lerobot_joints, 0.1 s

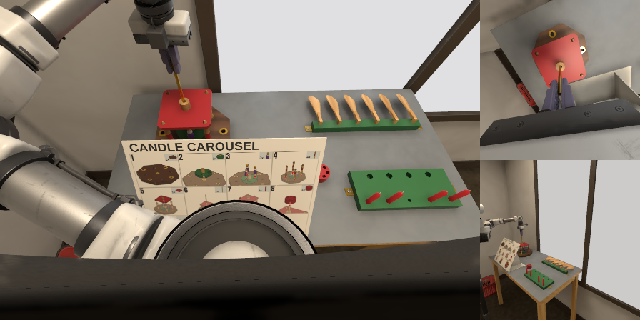R joints -69 103 78 101 75 98 -28, 711 141 284, 1 0 -100, -11 -99 0, 7. Torso joints 657. Base. Head -2 60. Camera 237 -2 652, 50 -2 -87, -3 -100 0
{"j1.pos": -69.1, "j2.pos": 102.8, "j3.pos": 78.3, "j4.pos": 101.2, "j5.pos": 75.5, "j6.pos": 98.2, "j7.pos": -28.1, "grip.pos": 6, "t1.pos": 657.3, "forward.pos": 0.0, "left.pos": 0.0, "turn_left.pos": 0.0, "pan.pos": -1.9, "tilt.pos": 60.0}

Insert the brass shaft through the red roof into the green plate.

{"j1.pos": -69.5, "j2.pos": 100.6, "j3.pos": 81.0, "j4.pos": 103.1, "j5.pos": 78.1, "j6.pos": 95.7, "j7.pos": -28.7, "grip.pos": 0, "t1.pos": 657.4, "forward.pos": -0.1, "left.pos": -0.1, "turn_left.pos": 0.0, "pan.pos": -1.9, "tilt.pos": 60.0}
